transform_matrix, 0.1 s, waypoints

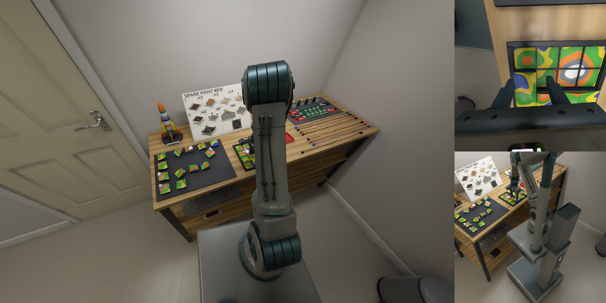R 493 -114 59, 0 0 -100, 98 21 0, 55. Base. Camera 0 135 715, 64 -13 -75, -19 -98 0
matrix: -0.214 0.977 -0.003 0.493 0.977 0.214 0.000 -0.114 0.001 -0.002 -1.000 0.059; gripper: 0.055
base: 0.000 0.000 0.000

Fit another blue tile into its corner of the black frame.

matrix: -0.420 0.908 -0.003 0.517 0.908 0.420 0.000 -0.075 0.001 -0.003 -1.000 0.069
